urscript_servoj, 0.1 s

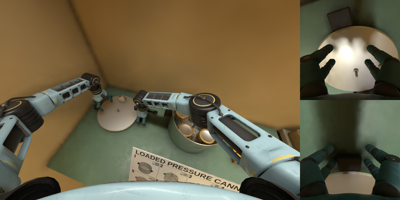R joints 68 -6 -108 50 -98 64 77, 474 45 16, 0 0 -100, -96 27 0, 65, tips 18 -41 131, 19 40 131, -19 41 131, -19 -41 131. L joints 66 41 -85 63 -102 72 -9, 554 311 68, 0 0 -100, 85 -53 0, 69, tips 18 43 131, 19 -43 131, -19 -42 131, -19 43 131. Torso joints 752. Base. Head 0 53. Camera 129 2 684, 60 0 -80, 0 -100 0
servoj([1.1912, -0.1020, -1.8900, 0.8799, -1.7066, 1.1251, 1.3523]) # right
rq_move(107) # right
set_thumb([0.018, -0.041, 0.131]) # right
set_index([0.019, 0.040, 0.131]) # right
set_middle([-0.019, 0.041, 0.131]) # right
set_ring([-0.019, -0.041, 0.131]) # right
servoj([1.1474, 0.7228, -1.4849, 1.1049, -1.7725, 1.2485, -0.1587]) # left
rq_move(97) # left
set_thumb([0.018, 0.043, 0.131]) # left
set_index([0.019, -0.043, 0.131]) # left
set_middle([-0.019, -0.042, 0.131]) # left
set_ring([-0.019, 0.043, 0.131]) # left
set_torso([0.752])
set_base([0.000, 0.000, 0.0000])
set_head([0.0008, 0.9243])

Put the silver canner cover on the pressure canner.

servoj([1.1914, -0.1013, -1.8912, 0.8821, -1.7087, 1.1234, 1.3550]) # right
rq_move(124) # right
set_thumb([0.018, -0.034, 0.131]) # right
set_index([0.019, 0.034, 0.131]) # right
set_middle([-0.019, 0.035, 0.131]) # right
set_ring([-0.019, -0.035, 0.131]) # right
rq_move(96) # left
set_ring([-0.019, 0.044, 0.131]) # left
set_base([0.000, 0.000, -0.0001])
set_head([-0.0010, 0.9243])
